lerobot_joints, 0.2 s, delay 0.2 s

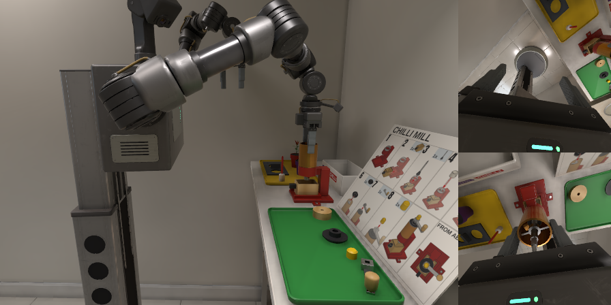R joints 118 -6 -118 74 -68 35 -4, 561 1 178, 0 0 -100, -10 -99 0, 59. L joints 163 36 -114 128 -71 58 -148, 326 239 386, 0 0 -100, 52 -85 0, 110. Torso joints 739. Camera 240 -866 364, 6 97 -22, 100 -7 -1
{"right_j1.pos": 117.7, "right_j2.pos": -6.4, "right_j3.pos": -117.8, "right_j4.pos": 73.9, "right_j5.pos": -67.7, "right_j6.pos": 34.9, "right_j7.pos": -3.6, "right_grip.pos": 54, "left_j1.pos": 162.6, "left_j2.pos": 35.8, "left_j3.pos": -113.9, "left_j4.pos": 128.4, "left_j5.pos": -70.7, "left_j6.pos": 58.0, "left_j7.pos": -148.5, "left_grip.pos": 100, "t1.pos": 739.3}

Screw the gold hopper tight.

{"right_j1.pos": 116.1, "right_j2.pos": -6.0, "right_j3.pos": -115.0, "right_j4.pos": 72.7, "right_j5.pos": -71.1, "right_j6.pos": 33.1, "right_j7.pos": 50.2, "right_grip.pos": 41, "left_j1.pos": 162.6, "left_j2.pos": 35.8, "left_j3.pos": -113.9, "left_j4.pos": 128.4, "left_j5.pos": -70.6, "left_j6.pos": 58.0, "left_j7.pos": -148.5, "left_grip.pos": 100, "t1.pos": 739.3}
